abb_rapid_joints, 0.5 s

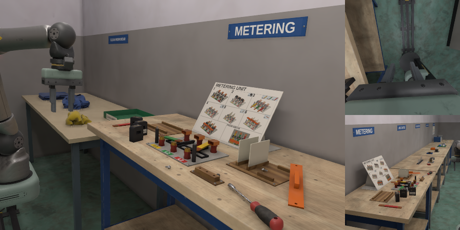R joints 140 18 89 85 -21 96 -145, 167 -399 216, -5 -1 -100, -100 -3 5, 41. Torso joints 363. Base. Camera -47 -1283 385, 58 79 -21, 81 -58 4
MoveAbsJ [140.3,17.9,88.6,84.8,-20.6,95.6,-145.1], vmax, fine, tool0;
g_MoveTo 41.1;
Set_torso [362.8];
Set_base [0.0,0.0,0.0];

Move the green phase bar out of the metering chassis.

MoveAbsJ [106.8,21.2,69.6,69.3,-11.5,105.9,-99.1], vmax, fine, tool0;
